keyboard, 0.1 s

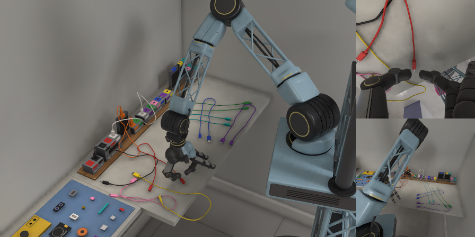R -3 1429 1471, 10 100 2, 89 -10 45, 16, tips 0 -21 157, 30 124 157, 0 18 160, -30 122 159. Base. Camera 2290, -1 61 79, 100 2 0

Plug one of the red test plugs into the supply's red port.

> x4 thumb 0 -6 2 index 0 2 -4 middle 0 7 3 ring 0 3 -2
